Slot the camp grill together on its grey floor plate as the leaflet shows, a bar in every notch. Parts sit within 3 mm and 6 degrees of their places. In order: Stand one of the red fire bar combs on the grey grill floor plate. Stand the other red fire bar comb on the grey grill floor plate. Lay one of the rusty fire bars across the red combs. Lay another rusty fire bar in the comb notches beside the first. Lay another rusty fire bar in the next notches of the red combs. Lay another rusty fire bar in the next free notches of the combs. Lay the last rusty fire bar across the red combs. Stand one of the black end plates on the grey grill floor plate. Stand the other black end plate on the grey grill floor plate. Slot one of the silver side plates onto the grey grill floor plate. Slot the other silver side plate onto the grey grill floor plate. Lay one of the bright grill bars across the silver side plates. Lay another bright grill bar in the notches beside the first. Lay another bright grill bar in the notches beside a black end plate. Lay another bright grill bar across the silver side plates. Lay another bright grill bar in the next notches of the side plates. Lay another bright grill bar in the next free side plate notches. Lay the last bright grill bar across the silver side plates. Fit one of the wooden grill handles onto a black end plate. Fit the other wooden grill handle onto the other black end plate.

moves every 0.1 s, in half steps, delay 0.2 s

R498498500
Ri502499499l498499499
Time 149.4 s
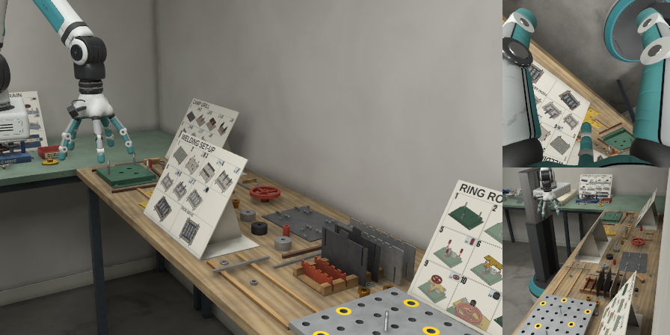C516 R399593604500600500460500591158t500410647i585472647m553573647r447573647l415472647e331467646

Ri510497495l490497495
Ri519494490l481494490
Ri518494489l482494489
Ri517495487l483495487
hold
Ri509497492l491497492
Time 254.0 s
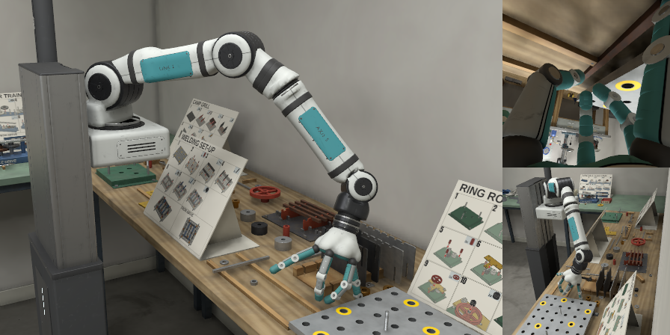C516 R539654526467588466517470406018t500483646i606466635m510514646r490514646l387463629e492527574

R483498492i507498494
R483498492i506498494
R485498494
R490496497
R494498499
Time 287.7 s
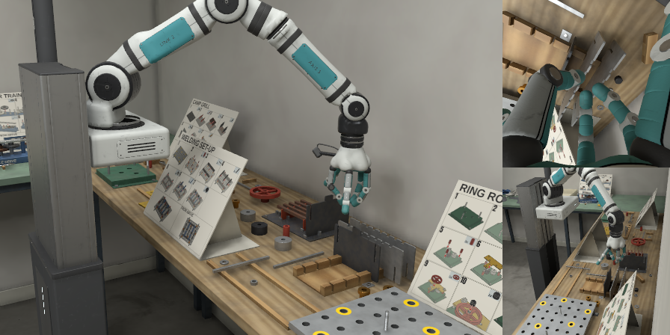C516 R566626599500600501599500514017t500484646i612464630m509513647r490513647l389464631e486500602

R505498445500464500500
R506498449500466500500
R506498455500470498500
R502500466500476498500
R501498476500484500500
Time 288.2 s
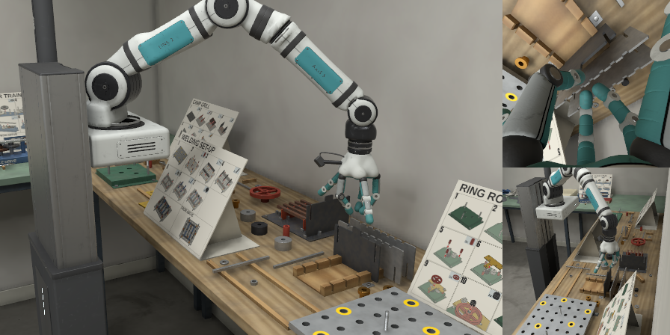C516 R568626583500600500588500547017t500484646i612464630m509513647r490513647l389464631e487502596

R500498488500492500500
hold
R496498501
hold
hold
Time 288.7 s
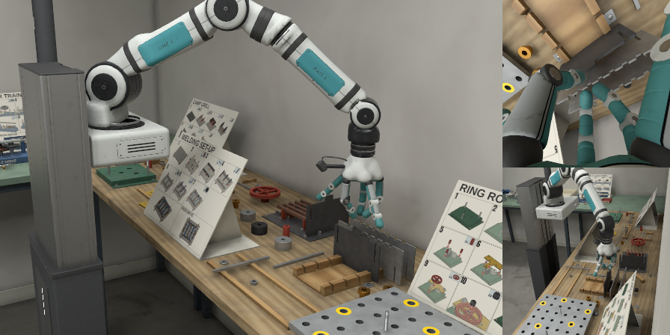C516 R569626581500600500585500552017t500484646i612464630m509513647r490513647l389464631e487503594

hold
hold
R496496502
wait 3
R498516500
R498534500
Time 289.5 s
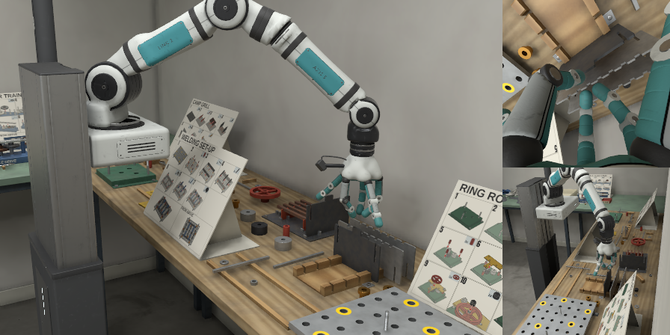C516 R568626581500600500585500552017t500484646i612464630m509513647r490513647l389464631e487503594

R496544501
R496544501
R498536500
R498524500
R498510500
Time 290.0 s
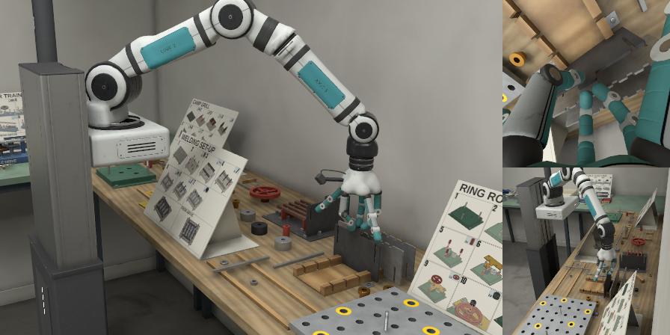C516 R568637581500600500585500552017t500484646i612464630m509513647r490513647l389464631e491509594

R496502501
hold
Rt500501500i501500499m499498500r501498500l499500499
Rt500505500m497496500r503496500
Rm497496500r503496500
Rt500505500m497495499r504495499l498499498
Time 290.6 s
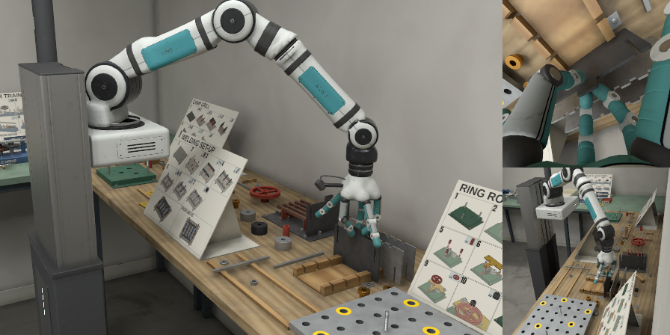C516 R568638582500600500585500552011t500487647i611464631m508511647r492511647l390464631e491510594

Rt500505500m496495499r504495499
Rt500505500m496495500r504495500
Rt500499500m496496502r504496502
Rt500512492i501500499m492490492r508490492l500501500
Rt500525481i498501502m485481481r515481481l503501502
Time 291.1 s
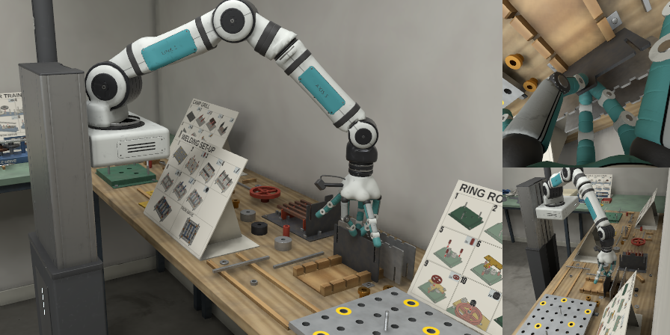C516 R568638582500600500585500552004t500490648i611464631m507508650r493508650l388464630e491510594

Rt500533472i495501504m481475471r520475471l506502505
Rt500531473i494502505m482476474r519476474l506502505
Ri494502505m481475475r519475475l504501503
Rt500530475i494502505l502501502
Rl501500501
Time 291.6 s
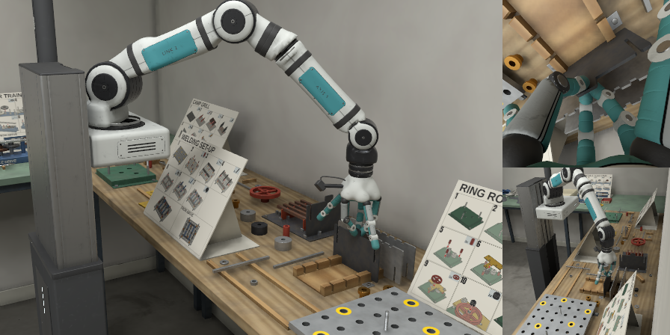C516 R568639582500600500585500552000t500493645i604466637m506507647r495507647l398467639e491510593

hold
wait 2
R498492500
R498490500
hold
hold
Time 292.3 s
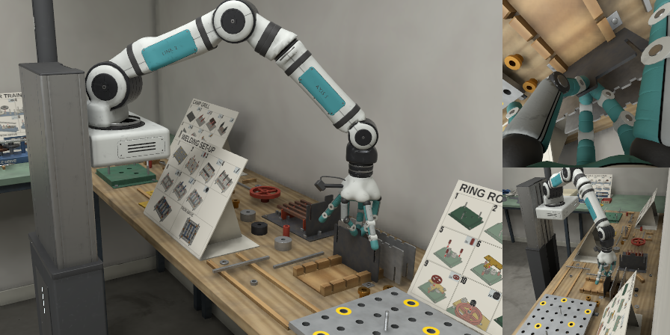C516 R568639581500600501585500552000t500493645i600468640m506507647r495507647l401468640e491510593

hold
R496484501
R496472501
R496456501
R496440501
R498418500498498500500
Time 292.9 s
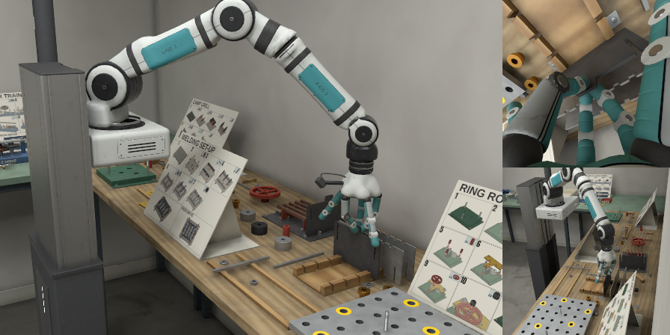C516 R568635581500600500585500552000t500493645i600468640m506507647r495507647l401468640e489507594

R496402502
R494394513500496500500
R489396526500490500500
R481404545500480500500
R476414562500474502500
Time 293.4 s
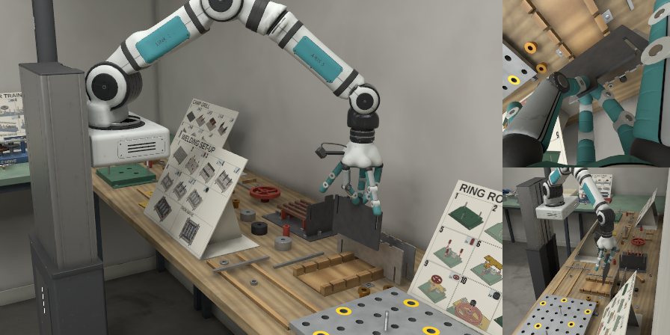C516 R568612583500600500584500554000t500494645i600468640m506507647r495507647l401468640e481494596

R469430574500470502500
R468444583500466500500
R466460585500464500500
R466474585500464500500
R466486585500464502500
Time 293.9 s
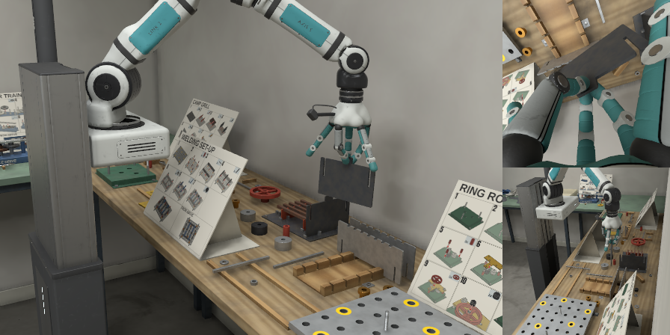C516 R561594602500600499566500575000t500494645i600468640m506507647r495507647l401468640e470482605

R468492583502464502500
R468496583502464500500
R466502583500464500500
R466506585500464500500
R466508585502464500500
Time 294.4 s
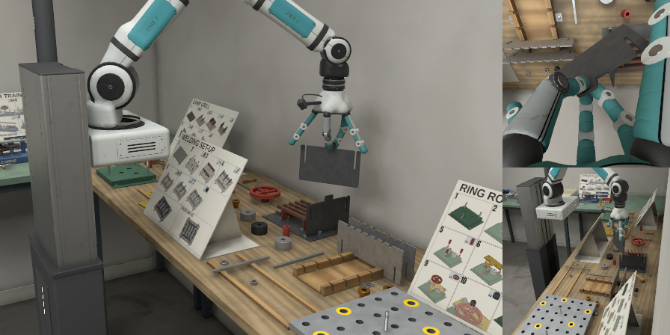C516 R552593627500600499534501594000t500494645i600468640m506507647r495507647l401468640e465479614

R466512583502464500500
R468512583500464500500
R468514583500464502500
R466514583500464502500
R466514583502464500500
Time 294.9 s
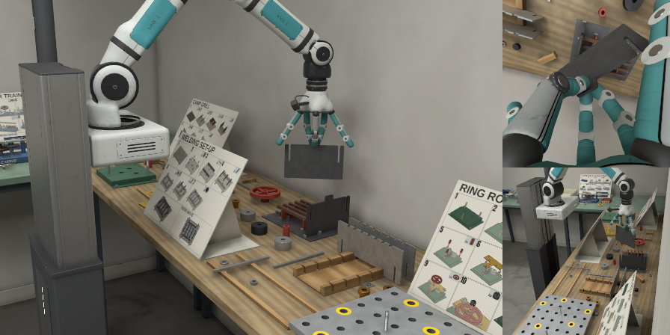C516 R545596649500600499503501600000t500494645i600468640m506507647r495507647l401468640e463479623

R466512583502464500500
R468512581500464500500
R468514581500464500500
R468516583502464500500
R470522580502466500500
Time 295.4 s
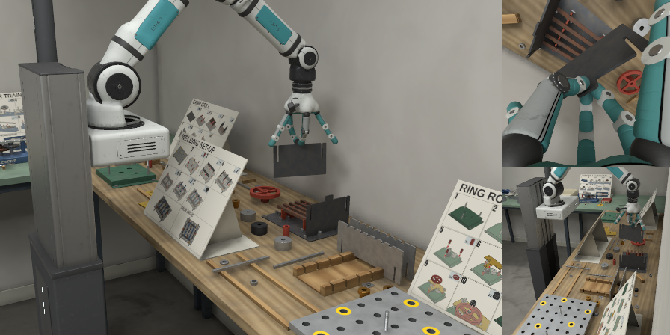C516 R536602674500600499466501594000t500494645i600468640m506507647r495507647l401468640e462482633

R474542566500470500500t500530474m481475475l500500499
R480562549500478500500
R489574526502488500500
R495574507
R498560496
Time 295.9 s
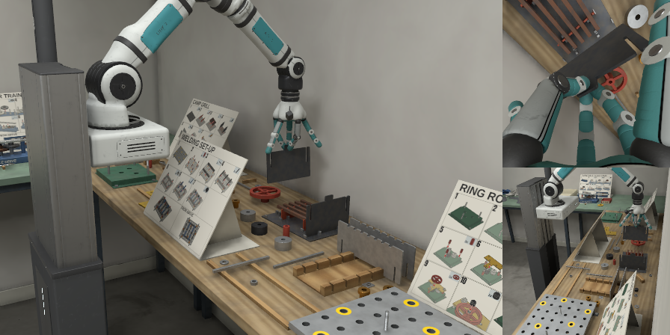C516 R530614690500600499445501584000t500494645i600468640m505507647r495507647l404469642e466490644

R499540496
R500516498
hold
R499494496500498500500
hold
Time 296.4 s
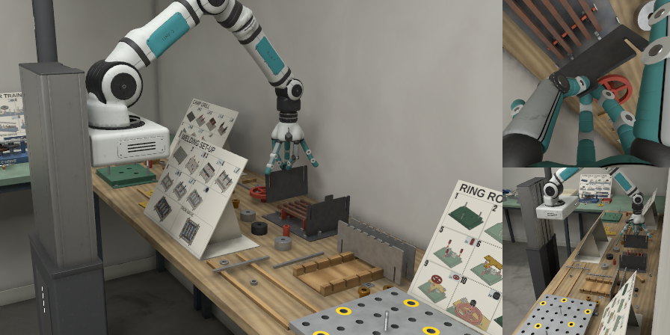C516 R530627691500600500445500583000t500494645i600468640m505507647r495507647l405469643e469495647

hold
hold
hold
R499496496
R501498496
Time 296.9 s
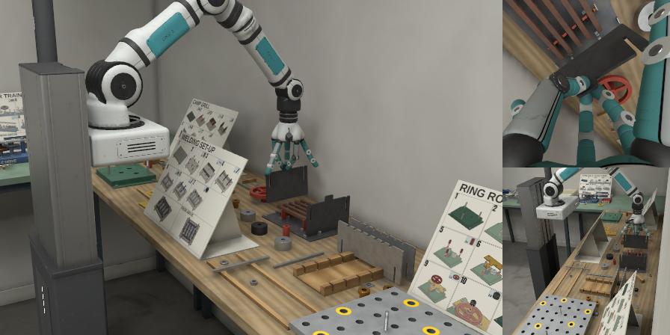C516 R530627691500600500444500583000t500494645i600468640m505507647r495507647l405469643e469495647

hold
R499496496
hold
hold
R499506496
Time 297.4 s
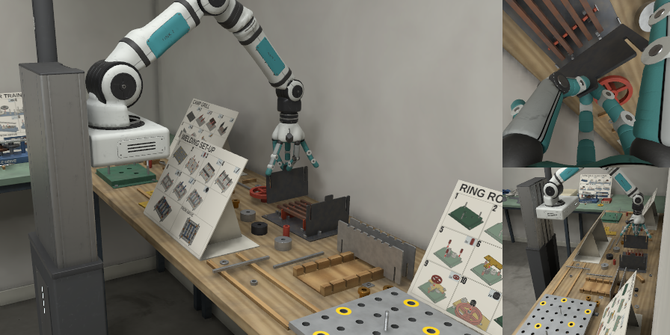C516 R530628690500600500444500583000t500494645i600468640m505507647r495507647l405469643e470495647

R499518496500502500500
R499528496
R500530498
R498524498
R498514496
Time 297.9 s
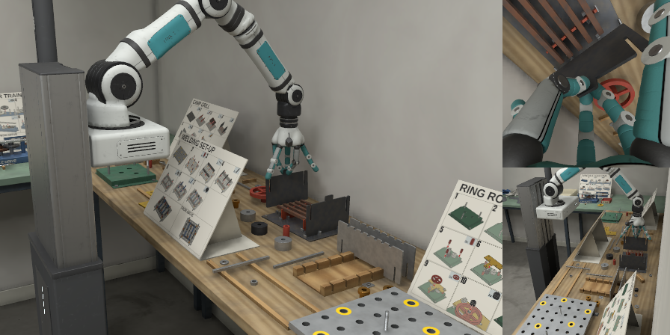C516 R530633690499600499445500583000t500494645i600468640m505507647r495507647l405469643e472499648

R501508494
R503508492
R505510489
R505510489m481476476
hold
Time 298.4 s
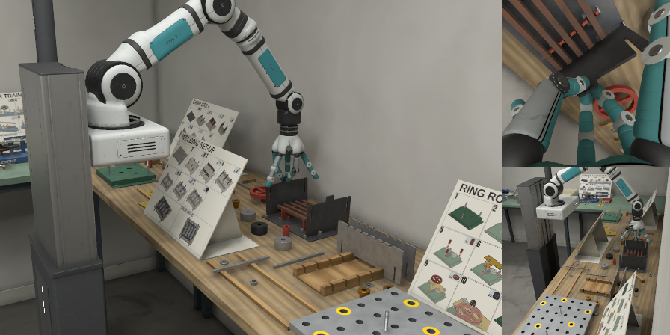C516 R531638690500600500444500583000t500494645i600468640m505507647r495507647l405469643e474502649

R499500496
hold
hold
hold
R500496498
hold
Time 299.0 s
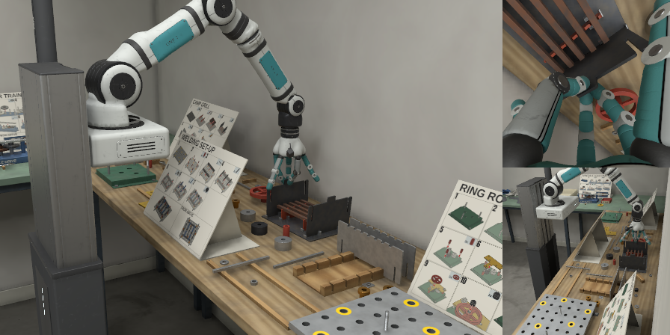C516 R531639689499600500445500583000t500494645i600468640m505507647r495507647l405469643e474502649

hold
hold
R499494496
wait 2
Rm482476476r518474475
R500498498t500526480m485480482r514479482l496499497
Rt500511493m495492494r505492494l498499499
Rt500499500m502500500r498500500l499500500
Rm503500500r497500500
Rm503500500r497500500
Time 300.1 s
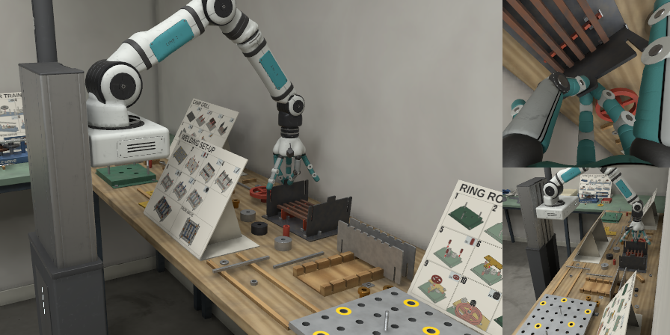C516 R531639689500600500445500583004t500492646i600468640m507508648r493509648l405469643e474502649

Rt500500499m502500499
Rt500498499i502499498m502502499r498502499l497499498
Rt500496499m502503499r498503499
Rm501503500r499503499
Rt500498501i504499497m500502500l495498496
Ri507498494r500501500l490497493
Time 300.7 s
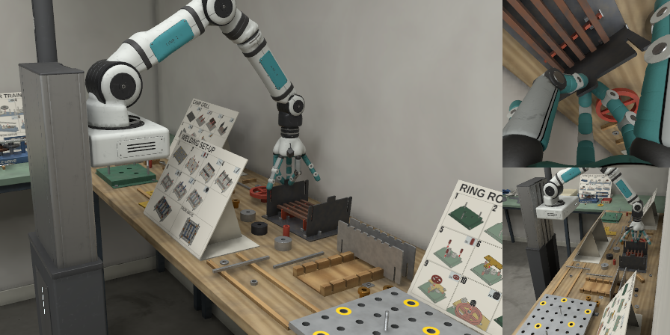C516 R531639689500600499445500583011t500488645i601467639m510511646r490511647l402468642e474502649

Ri508497493m499500500r501500500l490497493
R499498496t500499501i507498494l490497492
R499492496i505498496m499499500
R499484496
R499476496l497499497
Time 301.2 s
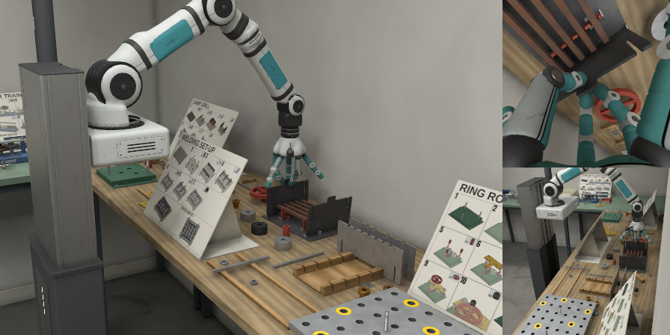C516 R531639689500600499445500583013t500486646i611464630m509512647r491512647l390465632e474502649

R499474496
R498482496
Ri500500499l498499498
R500498498
Ri501500499
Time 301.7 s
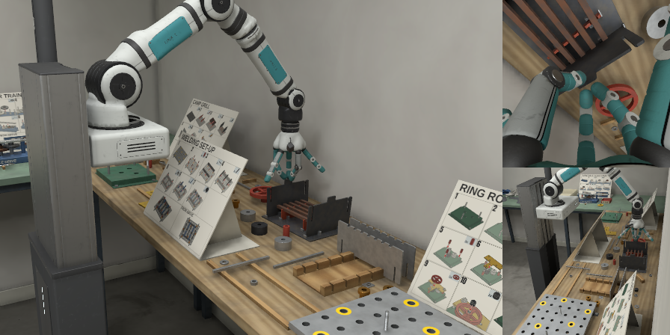C516 R531634689500600500445500583012t500486646i612463630m509511647r491512646l389464631e472499648

R500496498
R498480498
R499462496t500498500m501502500r499501500
R507454479500508500500r499502500
R517458458500518500500t500498500m501502500
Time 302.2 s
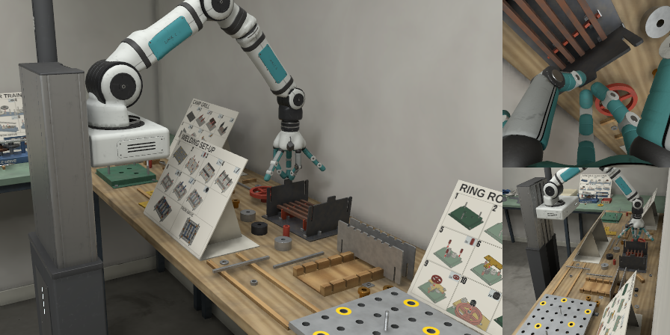C516 R531632689500600500445500583013t500486646i613463629m509511647r491512646l387463629e471497647

R528474438500526500500
R535492425500532500500
R536504419500536500500
R536504419500536500500
R536502419500536500500
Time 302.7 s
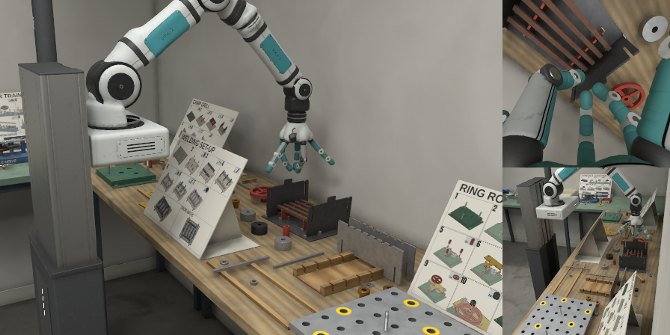C516 R538625675499600500464500593017t500484646i613463629m510513646r490513646l387463629e473493638

R534504419500536500500
R534504419500536500500
R536504421500536498500
R536504421500536498500
R534504419498536500500
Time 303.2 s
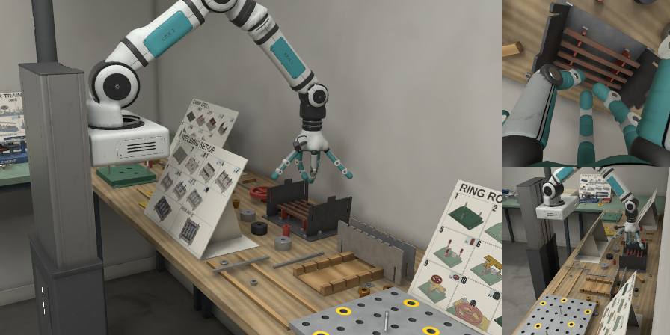C516 R547627653499600500498500600017t500484646i613463629m510513647r490514647l387463629e478494627

R534502419498536500500
R536502421500534498500
R534504421500534498500
R534504421500536500500
R534504421500536500500
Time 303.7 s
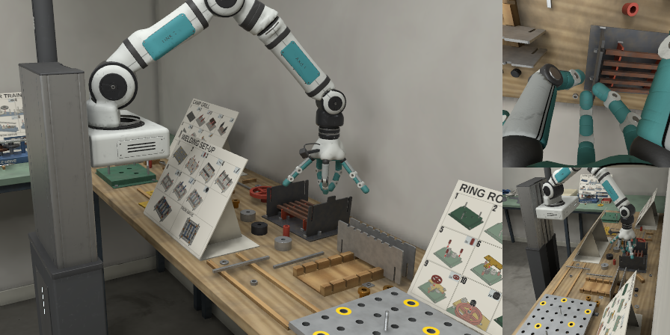C516 R558628629500600500534500594017t500484646i613463629m510513647r490514647l387463629e483497617

R534504421500536500500
R534502421498536498500
R534504421498536498500
R535502423500536500500
R535504423500534500500
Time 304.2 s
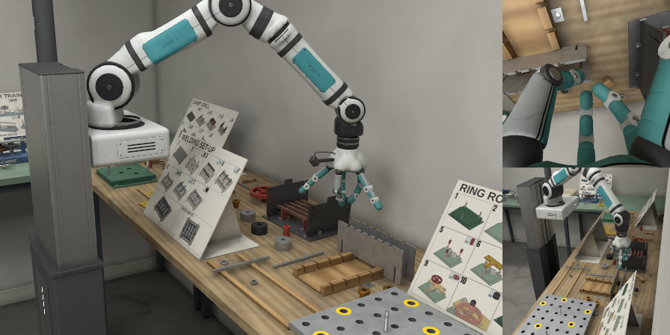C516 R568630608500600500564500577017t500484646i613463629m510513647r490514647l387463629e488503607

R531504428500532498500
R528502434500530498500
R522500449498524500500
R514500464498516500500
R506500481500508498500
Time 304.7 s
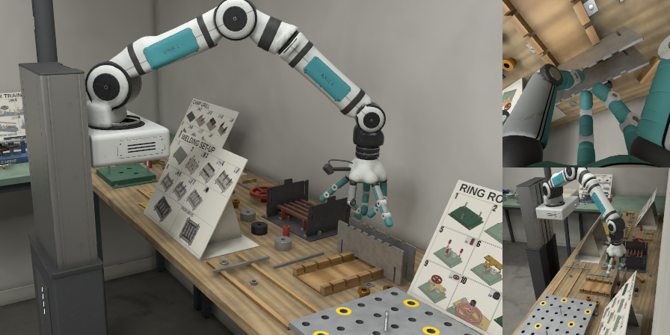C516 R576631589499600500583500556017t500484646i613463629m510513647r490514647l387463629e492511598

hold
hold
R498496502
R498500502
R496516501
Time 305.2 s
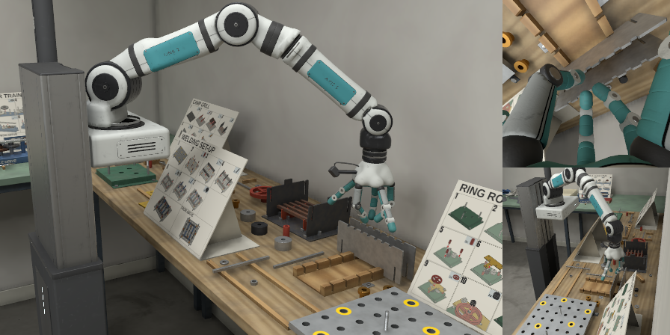C516 R577631587500600500585500553017t500484646i613463629m510513647r490514647l387463629e492512597

R496536501
R498550502
R498554502
R498544500
R496530501
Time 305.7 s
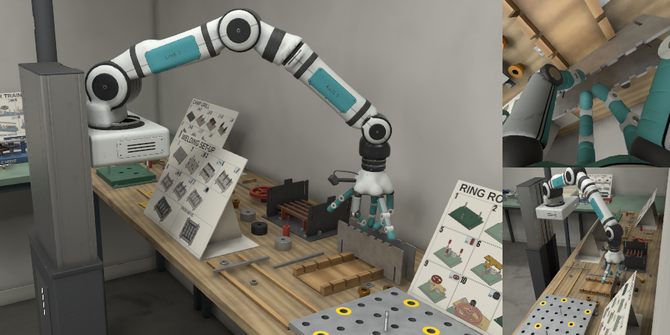C516 R577642587500600500585500553017t500484646i613463629m510513647r490514647l387463629e495519596

R496514501
R498504500
R498498500
Rt500501500m499499500r501499500
Rt500505500m497496500r503496500
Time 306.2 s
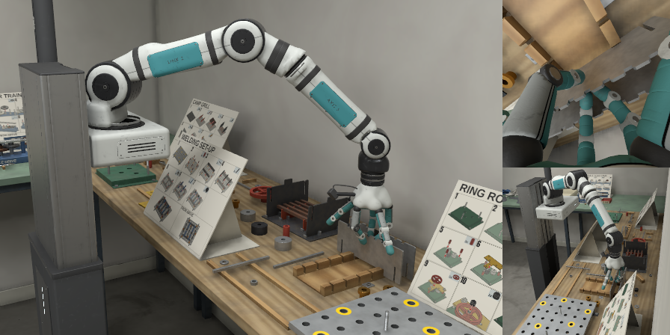C516 R577646587500600500585500553017t500484646i613463629m510513647r490514647l387463629e496522596

hold
Rt500505500m497496500r503496500
Rt500505500m497496500r503496500
Rt500505500m496496500r503495500
Rt500505500m495494501r504495501
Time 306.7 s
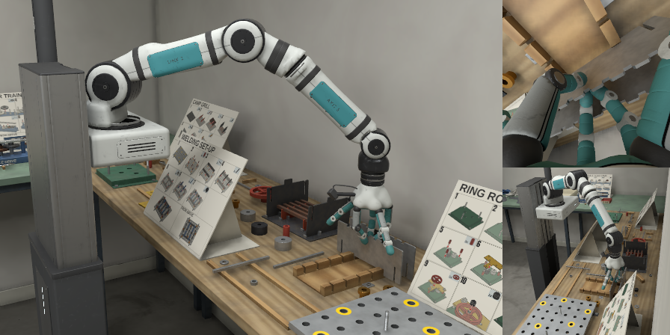C516 R577646587500600500585500553006t500490647i613463629m507509647r493509647l387463629e496522596

Rt500505497m496495496r506493498l501500500
Rt500518487i496501504m489485487r511485487l503501503
Rt500529475i494502505m483477476r518477476l505502505
Rt500532471i494502505m480475473r519475472l506502505
Rt500532472i494502505m481474474r519475474l507502506
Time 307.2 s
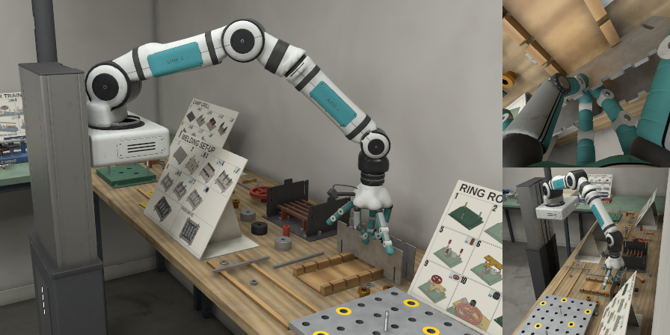C516 R577646587500600500585500553001t500493646i610464632m506507647r494507648l390464632e496522596

Rt500531474i494502505l506502505
Ri494502505l506502504
Ri494502504l504501503
Ri494502504r519475475l503501502
Rl503501502
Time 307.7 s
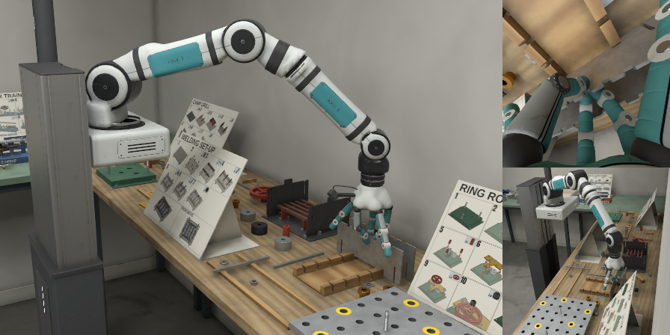C516 R577647587500600500585500553000t500494645i602467638m505507647r494507647l399467639e496522596

R496494501i495502503l501501501
R496492502m481473474l501501501
hold
R496492502i497501501r519475476l499499499
hold
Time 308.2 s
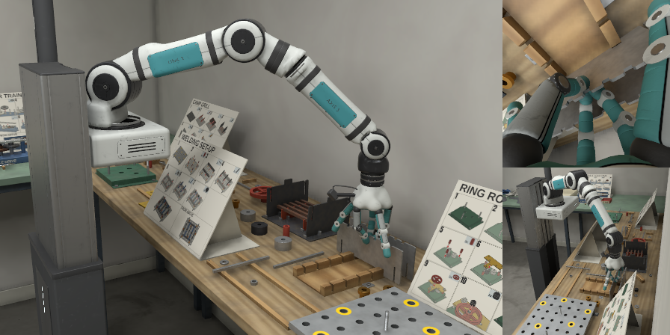C516 R577646587500600500585500553000t500494645i594469643m505507647r494507647l402468641e496522596

Ri497501501m481473473l499499499
R496490501i497501501
R496480501
R498468500
R498450500
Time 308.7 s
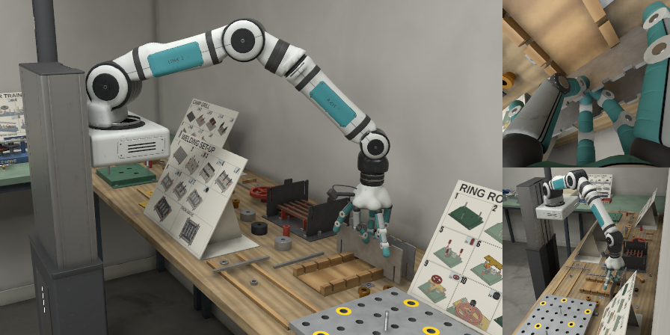C516 R577646587500600500585500553000t500494645i590471644m505507647r494507647l403468642e496520596

R496428501
R496406501
R491396509
R479398527
R466412549
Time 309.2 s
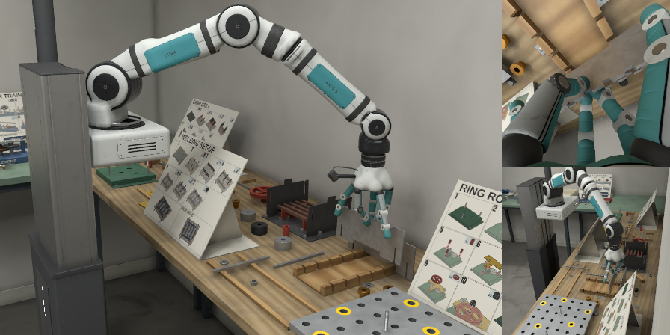C516 R577626588501600500585500553000t500494645i589471645m505507647r494507647l404468642e490508597

R452436571500498502500m481472472r518476477
R442460584
R439478588
R437486591500498500500
R437488591
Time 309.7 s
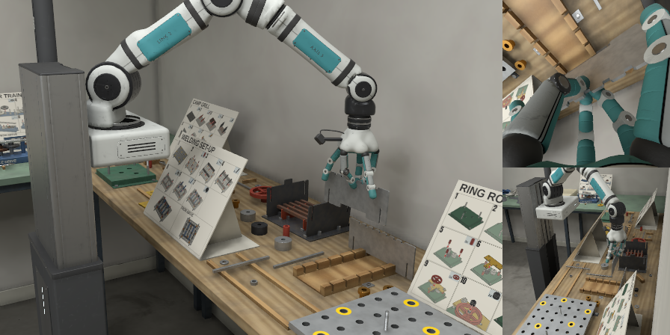C516 R564612607500600500585500553000t500494645i589471645m505507647r494507647l404468642e480492606

R437488591
R437486591500498502500
R437486591
R437488589500498500500
R439488588
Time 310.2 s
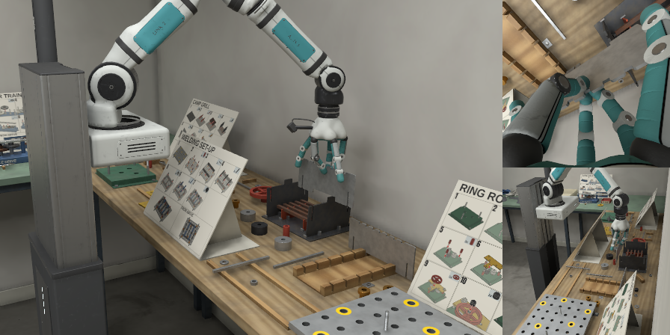C516 R548610632500600499584501555000t500494645i589471645m505507647r494507647l404468642e470483617

R439488588502498502500m481471471
R440494584502498502500
R451514571
R464532549500498500500
R483540522
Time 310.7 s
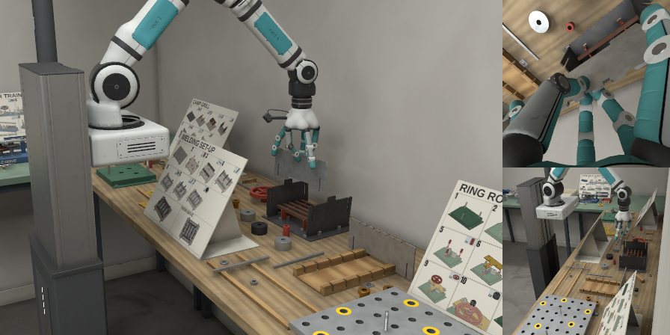C516 R533610656500600499583500556000t500494645i589471645m505507647r494507647l404468642e463479627

R496534502
R499514496t499530474m481471470r518477478
hold
R498494498
hold
